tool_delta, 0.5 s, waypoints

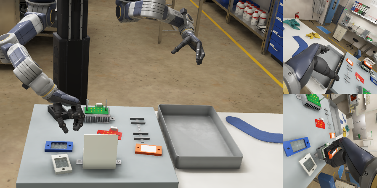R -170 694 1173, 26 89 -36, 79 2 61, 22, tips 14 29 125, 23 65 126, 6 65 126, -10 40 66, -21 39 59. L 248 572 1661, -46 50 -73, -85 0 53, 96, tips 15 12 123, 21 -106 124, 4 -106 125, -13 -107 122, -28 -104 102. Base. Camera 815, 4 42 91, 100 -10 0

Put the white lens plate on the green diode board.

R484454563516483529500t500501500m500500500r500500500l500500500 L500500500500500500500t500500500i500500500m500500500 B500500500
